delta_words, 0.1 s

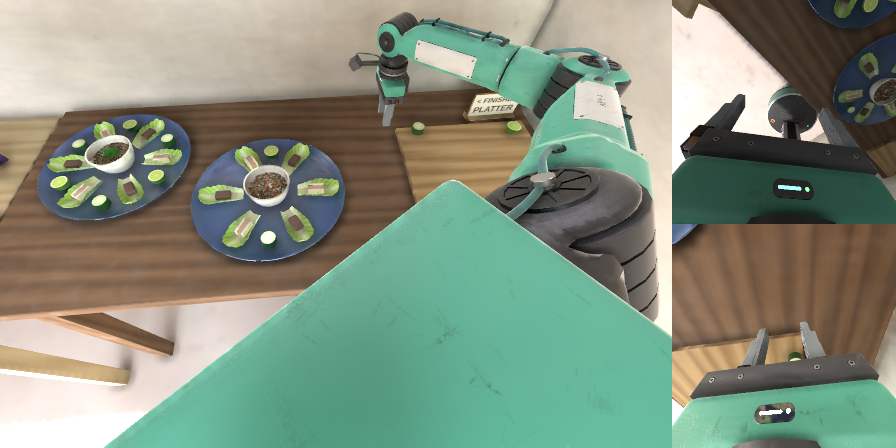R 135 548 699, -1 100 0, -12 0 99, 47. L -512 292 224, 0 100 0, 76 0 64, 110. Head -40 58. Camera 642, 0 85 53, 100 0 0

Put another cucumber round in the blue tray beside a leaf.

R right 61 down 3 away 13 cw 1 L right 0
